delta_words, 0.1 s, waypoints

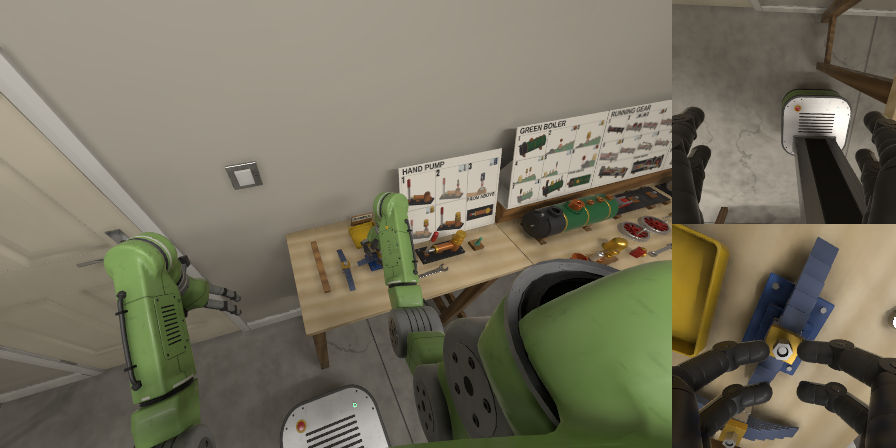R 148 724 451, 0 100 0, 70 0 -72, 19, tips 19 -18 131, 18 18 130, -18 17 130, -18 -18 130. L -321 599 210, 0 100 0, 95 0 30, 126, tips 18 74 147, 18 -74 147, -18 -74 147, -18 74 147. Base. Camera 772, 0 77 64, 100 0 0

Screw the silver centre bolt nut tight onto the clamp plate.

R right 5 near 4 ccw 23 open 1t500500500i500501500m500499500r500501500 L right 0 tipaway 0 B501501500
